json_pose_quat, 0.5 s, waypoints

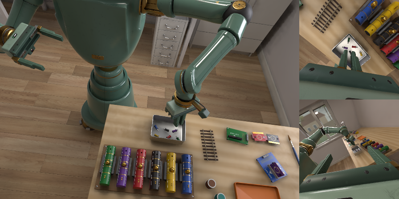R 389 -63 294, 16 98 -7, 96 -17 -21, 110. L 458 405 107, 16 9 -98, 58 -82 1, 12. Camera 824 267 762, -56 2 -83, -13 98 11
{"right": {"position": [0.389, -0.063, 0.294], "rotation": [0.494, -0.605, -0.412, -0.470], "gripper": 0.110}, "left": {"position": [0.458, 0.405, 0.107], "rotation": [0.021, -0.949, -0.302, -0.089], "gripper": 0.012}}

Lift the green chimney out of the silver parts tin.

{"right": {"position": [0.388, -0.063, 0.295], "rotation": [0.494, -0.604, -0.412, -0.470]}, "left": {"position": [0.468, 0.418, 0.015], "rotation": [0.024, -0.948, -0.311, -0.070]}}
